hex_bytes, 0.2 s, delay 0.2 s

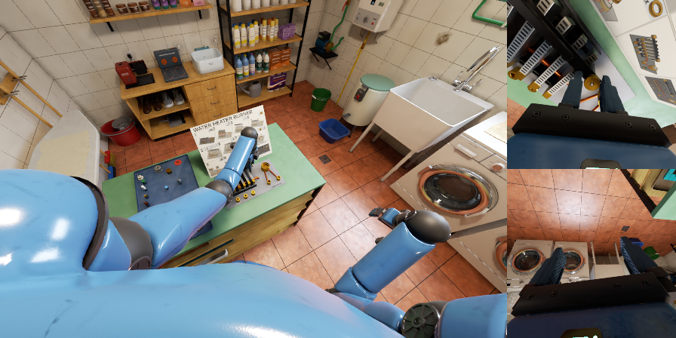R 481 611 185, 30 90 31, -70 -1 71, 94. L -18 764 559, 0 100 0, 39 0 92, 32. Base. Camera 1718, 0 82 57, 100 0 0

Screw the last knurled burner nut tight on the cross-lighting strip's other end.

8008008008008008000007FF8037F97F880225EA9C800800800
